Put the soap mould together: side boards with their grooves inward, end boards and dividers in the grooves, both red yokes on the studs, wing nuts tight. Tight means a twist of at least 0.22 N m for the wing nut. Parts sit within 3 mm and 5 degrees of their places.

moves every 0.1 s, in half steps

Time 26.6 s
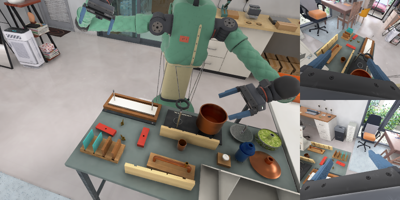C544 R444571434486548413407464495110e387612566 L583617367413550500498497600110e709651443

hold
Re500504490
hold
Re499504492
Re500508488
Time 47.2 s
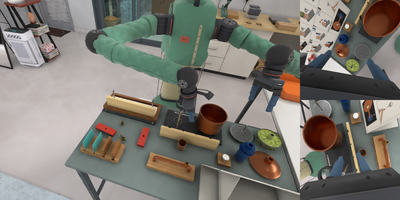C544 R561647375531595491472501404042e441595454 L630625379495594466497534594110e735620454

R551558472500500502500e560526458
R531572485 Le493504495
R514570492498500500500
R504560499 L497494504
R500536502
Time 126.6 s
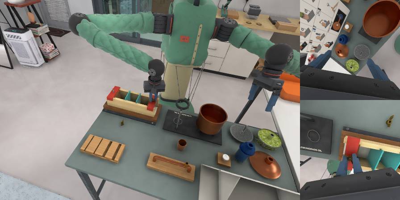C544 R514665422501600500400501496016e409586488 L629625380495594466497533594110e735619454

R500496500500594502500e506496491
R500496500500598502500
R500496500500598502500e506496491
R500496502500596500500
R498496502500596500500
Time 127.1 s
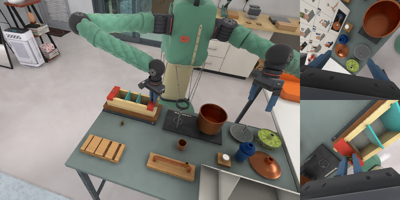C544 R515665422500600500434500575016e410585488 L629625379495594466497533594110e735619454

R498496502500596502500e508498489
R498496502500596502500
R500496502500588502500
R498496502500554500500e508498491
R498496502500520500500
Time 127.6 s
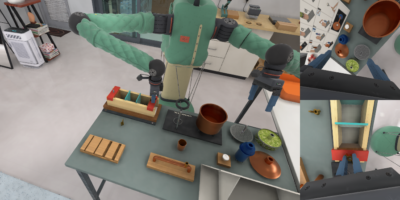C544 R515665421500600500503500600016e410585488 L630625379495594466497533594110e735619454

hold
hold
R498496502500500502540
hold
hold
R498496502500498500500
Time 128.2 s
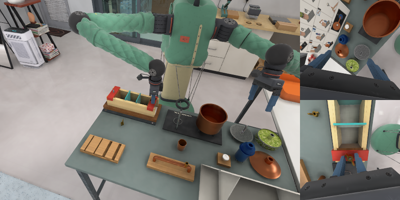C544 R514665421500600500507500600039e410584488 L629625379495594466497533594110e735619454

hold
hold
R502496502
R503488496
R506480491500500502500
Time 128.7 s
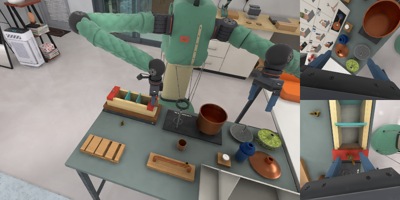C544 R515664421500600500506500600056e410584488 L629625379495594466497533594110e735619454

R507482485
R511492482500498500500
R524498478500486500500
R533498475500474500500
R525498470500470500500
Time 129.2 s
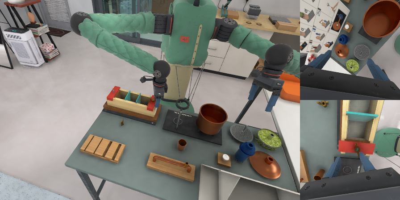C544 R519663415499600500496500600056e415583481 L629625379495594466497533594110e735619454

R508498467500468500500
R487498471498468500500
R471498481498468500500e495506503
R464498498500470500500e487502514
R465498512500470500500
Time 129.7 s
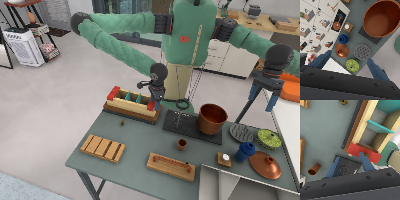C544 R515663409499600500465499594056e415583481 L630625379495594466497533594110e735619454

R477498529500468500500
R496496538500468500500
R517498543500468500500
R533498544500468500500
R545498534500468500500
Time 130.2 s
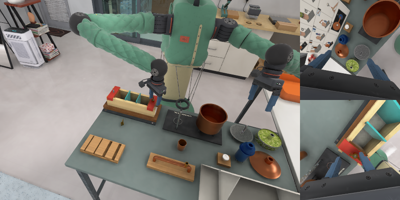C544 R518663419499600500439500579056e412584485 L629625379495594466497533594110e735619454

R550498519500468500500e531496461
R545498500500468500500
R533498483500470500500
R513498470500470500500
R496498467500468500500
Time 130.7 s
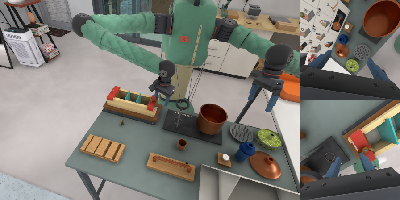C544 R526663416499600500418499558056e418583477 L630625379495594466497533594110e735619454

R478496474500468498500
R468496484500468498500
R467498504500470500500e487506514
R472498524498470500500e482504521
R481498541498468500500e482504523
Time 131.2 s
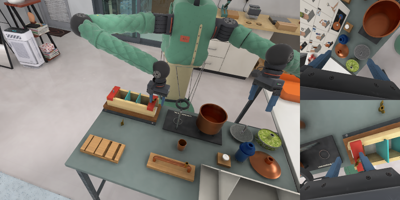C544 R519663416500600500405500531055e414584482 L630625379495594466497533594110e735619454

R493498554500468500500
R509498554500468502500
R524498549502470500500
R533498532502470500500
R534498512500470500500
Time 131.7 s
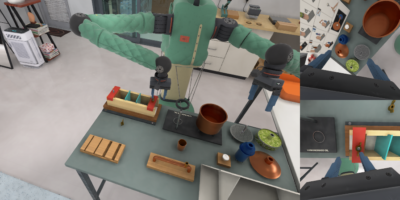C544 R523663426499600500400499502057e413585484 L629625380495594466497534594110e735619454

R532498491500468500500
R524498476500468500500e528498464
R510496467500470498500e520500475
R494496466500470498500e510502488
R475498480500468500500e495508503
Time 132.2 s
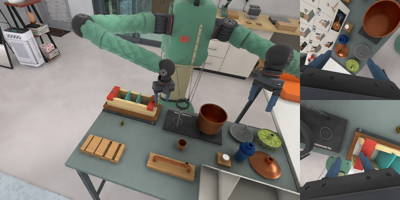C544 R526663420500600500403500476056e417584478 L630625379495594466497533594110e735619454

R464498496500468500500
R459498517498468500500
R460498534498470500500
R470498546500470500500
R483498552500470500500
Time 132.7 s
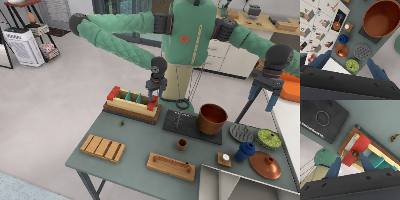C544 R517663426500600500416500446056e410586488 L630625379495594466497533594110e735619454

R502498547500468500500
R518498536502468500500e508496489
R531498520502470500500
R536498500500470500500
R531498483500468500500
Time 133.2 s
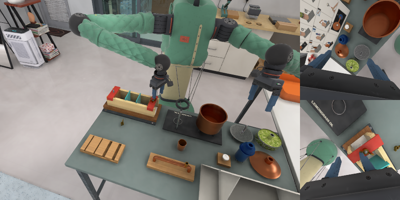C544 R522664431500600500435500424056e410586487 L629625379495594466497533594110e735619454

R521498473500468500500
R501496470500468500500
R482498473500468500500
R462498483500468500500
R450498497500468500500e477506530
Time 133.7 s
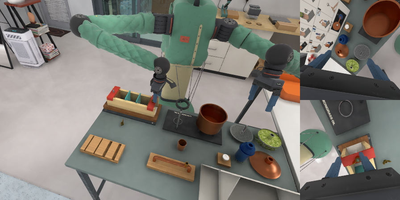C544 R519664425500600501461500408055e412587485 L630625379495594466497533594110e735619454

R447498513500470500500e471506540
R454498522500472500500e473510538
R479502505500482500500e492506509
R503504480
R515508470
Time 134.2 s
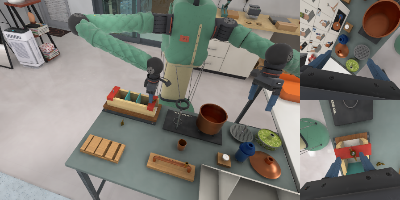C544 R513665424500600501477501403056e408588491 L629625380496594466497534594110e735619454

R514512476
R508508489
hold
R500496502
hold
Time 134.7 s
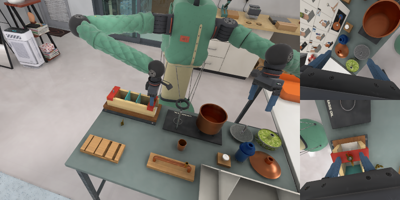C544 R514666421500600501477501403056e409588488 L629625380495594466497534594110e735619454

hold
hold
R502498502500500500460
R502498502500500500460
R500496502498500500460
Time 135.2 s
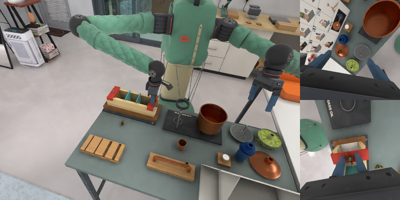C544 R515667421500600501477501403020e410588487 L629625379495594466497533594110e735619454

R500496502498500500470
hold
hold
R500496502500522500500
R500496502500560500500e505498493
R500496502500586500500
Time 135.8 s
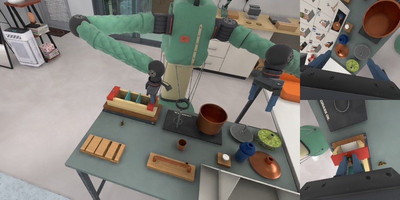C544 R514667421500600500458500409016e409588488 L629625379495594466497533594110e735619454

R500496502500594502500
R500496502500596502500e506498491
R500496502500598500500
R500496502500596500500
R500496502500598500500e506502491
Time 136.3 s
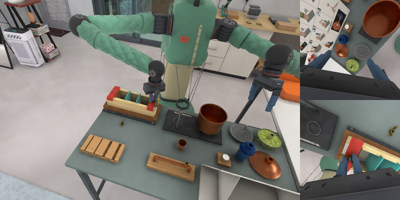C544 R514667421500600500403500475016e409588488 L629625379495594466497533594110e735619454

R500496502498600502500
R500496502498598502500e508500489
R500496502500576500500
R500496502500540500500
hold
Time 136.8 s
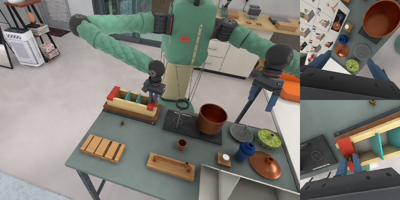C544 R514667421500600500409500542017e409588488 L629625379495594466497533594110e735619454

hold
R500496502500506500515
hold
hold
hold
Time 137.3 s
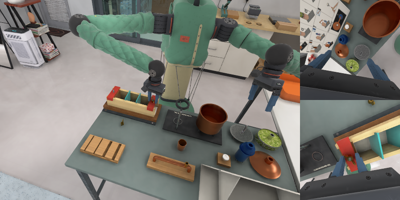C544 R514666421500600500410500544032e409588488 L629625379495594466497534594110e735619454

hold
hold
R500470502500500500510
R496448499e504476501
R474454487500494500500e496484510
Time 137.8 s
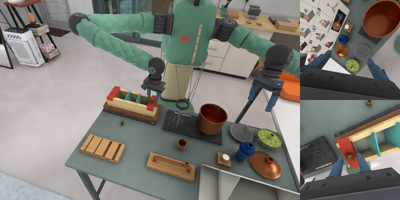C544 R514661421500600500411500545042e409585489 L629625379495594466497533594110e735619454

R448480473500488500500e489504516
R429506464500486500500e482516523
R418524458500484500500e482522523
R414530455500484500500e487520518
R412530455498482502500
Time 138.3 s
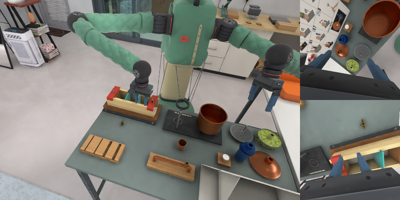C544 R495663411500600500405500532042e404588497 L629625379495594466497533594110e735619454

R412530455498482502500
R416532457498484500500
R426542461498486500500
R441552468500488502500
R461556479500492502500e507520483
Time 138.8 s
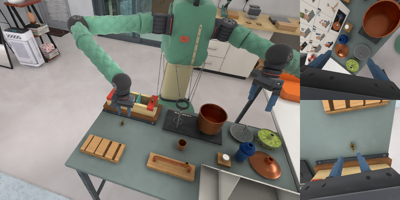C544 R474675400500600500402500518042e401594501 L629625380496594466497534594110e735619454

R483550493e507512485
R496528499498498500500e506508487
Re506508487
hold
hold
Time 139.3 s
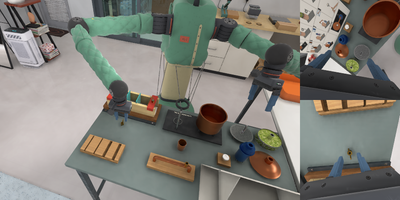C544 R471682398500600499401500516042e401596500 L629625379495594466497534594110e735619454

R502498502
hold
hold
R504496501
hold
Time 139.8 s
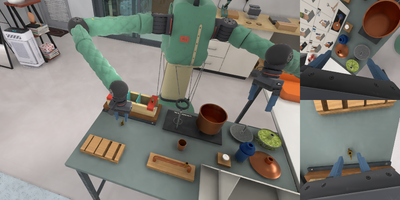C544 R472682398500600499401500516042e401596500 L629625379496594466497533594110e735619454

hold
hold
R502518502
R501538504502500500500
R502544502
R502536500
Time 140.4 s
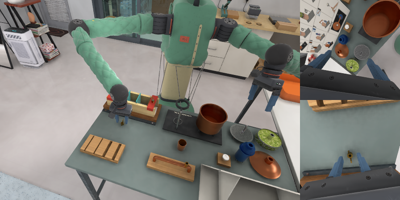C544 R472689398500600500401500516042e402598499 L629625379496594466497533594110e735619454

R502522502
hold
hold
R502496502500500502460
R502496502500500500460
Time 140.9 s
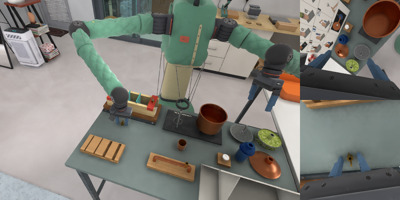C544 R472692399500600500401500516042e402599498 L629625380496594466497534594110e735619454

R502496502500500500460
R500496502500500500477
hold
hold
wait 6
R502470502
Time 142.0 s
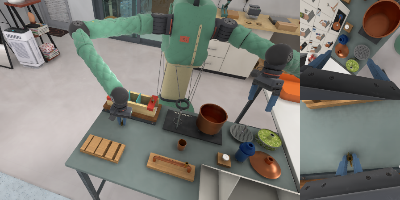C544 R472692399500600500401500516017e402599498 L629625379496594466497533594110e735619454

R499442506e500478502
R495422517500496500500
R491412529500490500500
R482414546500484500500
R477424561500478500500
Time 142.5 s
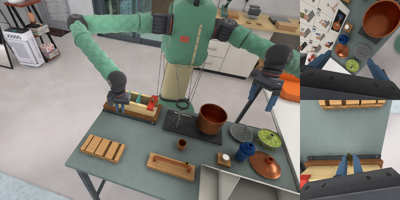C544 R469671406500600500400500507017e398594507 L629625380495594466497534594110e735619454

R471440576500474500500
R467450584500472500500e473498575
R464458589502470500500e474502579
R464462589502468500500e476508583
R467466588502470500500
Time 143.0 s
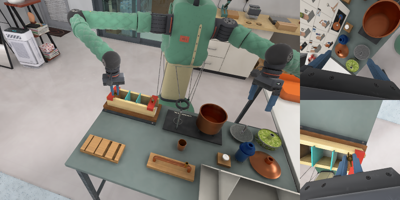C544 R459660429500600499402500480017e390594532 L629625380495594466497534594110e735619454

R470474580502472500500
R478496557500480500500
R491518531500490500500
R498516512502496500500
R502504502
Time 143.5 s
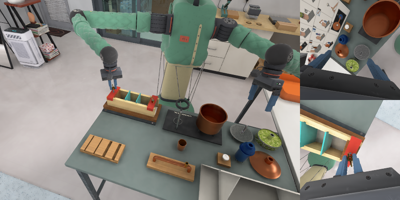C544 R455661439500600500406500467017e387599546 L629625379496594466497533594110e735619454

hold
R502496502
hold
R502502502500500502500
R502508502500498502500
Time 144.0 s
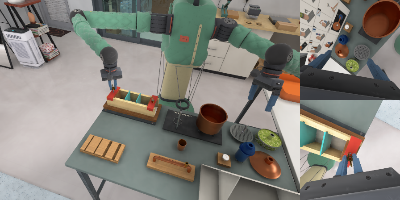C544 R455661439500600500405500467017e387599546 L629625380496594466497534594110e735619454

R502508502500498502500
R502506502
R502506502
R502508502
R502508500
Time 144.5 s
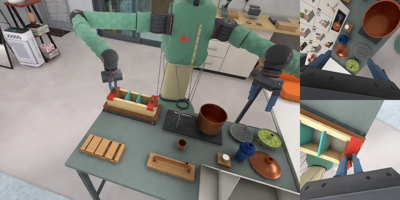C544 R455665439499600500406499466017e387599546 L629625380496594466497533594110e735619454

R502506500500506500500
R502502502498540500500
R502498502498576500500
R502498502498592502500e502494488
R502498502500596502500
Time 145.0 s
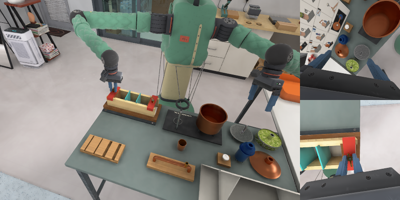C544 R455665439499600500402499521017e387599546 L629625379496594466497533594110e735619454

R502498500500596500500
R502498502498596502500
R502498502498594502500
R502498502498594500500e505494485
R502498502500596500500
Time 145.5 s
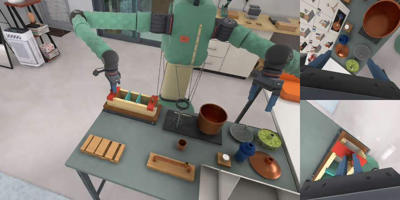C544 R455665439499600500447499585017e387599545 L629625379496594466497533594110e735619454

R502498502500598500500
R502498502498594502500
R502498502498596502500
R502498502498594500500e505494485
R502498502498590500500
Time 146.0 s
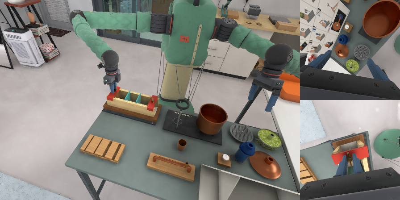C544 R455665439498600500541500591017e387599545 L629625379496594466497534594110e735619454

R502498502500558500500
hold
hold
hold
R501498504500500500539
hold
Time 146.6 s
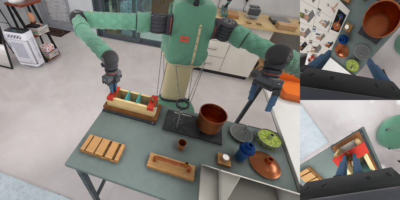C544 R455665439499600500556501583018e387599545 L629625379496594466497533594110e735619454

hold
hold
hold
R502496500
R500490498
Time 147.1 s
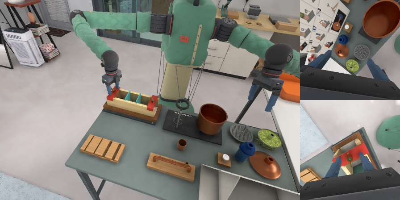C544 R455666439499600501556500583056e387599545 L629625379496594466497533594110e735619454

R501480492
R500478486
R499486482
R504492474500494500500
R514496464500482500500
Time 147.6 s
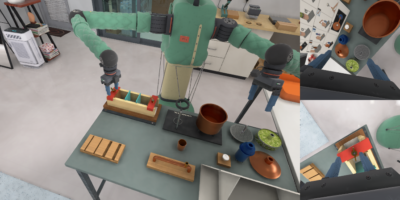C544 R455663434499600501553500585056e388598541 L629625380496594466497534594110e735619454

R513496460498474500500
R498496465498472500500
R479496478500474500500
R467496490500474500500
R466498508498472500500
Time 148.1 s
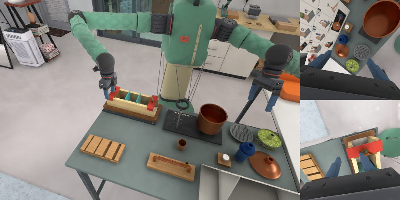C544 R452663427499600500530500595056e389597536 L629625379496594466497533594110e735619453

R470498523498472500500
R484496534500472502500
R508496538500472502500
R529498533500472500500e503494496
R547498524502472500500
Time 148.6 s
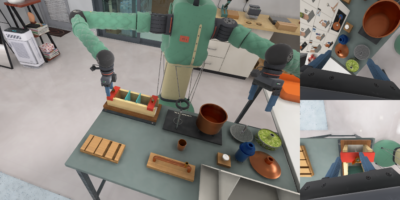C544 R452663435499600499504501600056e388598544 L629625380496594466497534594110e735619454

R555496509502472500500
R556496493500472500500
R544496479500472500500
R525498470500472500500
R503498468500472500500
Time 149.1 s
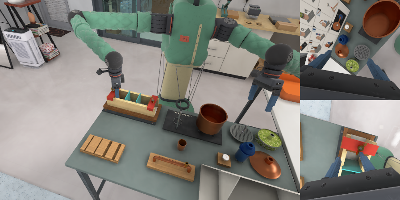C544 R462663430499600500478500597056e389596534 L629625379495594466497533594110e735619454

R485496471500472500500
R470496483500474500500
R465498500498474500500
R469498515498472500500
R482496531500472500500
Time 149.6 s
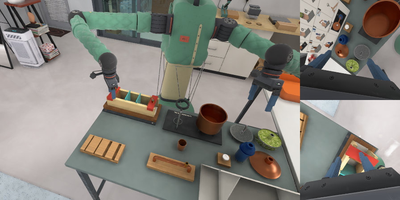C544 R455663428499600500456500590055e389597536 L629625379496594466497533594110e735619454

R503496541500472500500
R521496546500472500500
R538496541500474500500e503494496
R550498529502474500500
R549496510502474500500
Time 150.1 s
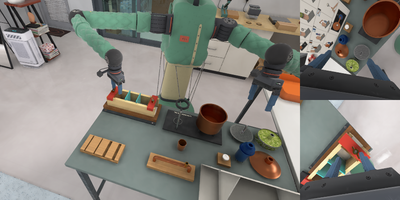C544 R462663438499600500432500574056e388597541 L629625380496594466497534594110e735619454

R542498493500472500500
R526498478500472500500
R510496467500472500500
R492496466500472500500
R476496474500474500500
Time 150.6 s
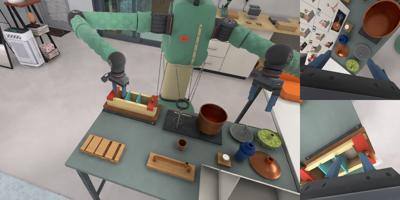C544 R465663431499600500416499554056e390596532 L629625379495594466497533594110e735619454

R469498491498474500500
R467498513498472500500
R476496532500472500500
R488496547500472500500
R505498554500472500500
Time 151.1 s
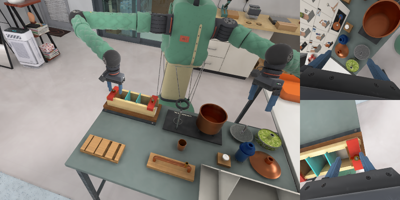C544 R459663437500600499405500530056e388598541 L629625380496594466497534594110e735619454

R520498552500474500500
R534496540502472500500
R539496521502472500500e504490476
R536498500500474500500e509486459
R532498481500474500500
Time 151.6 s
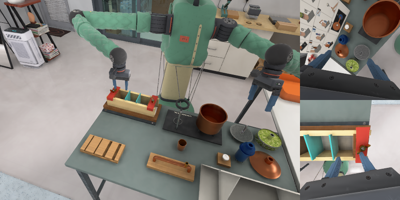C544 R467664442500600500400500505056e388598542 L629625379496594466497533594110e735619454

R518498469500472500500
R500496464500472500500
R485496471500472500500
R470496485498472500500
R464496506498472500500
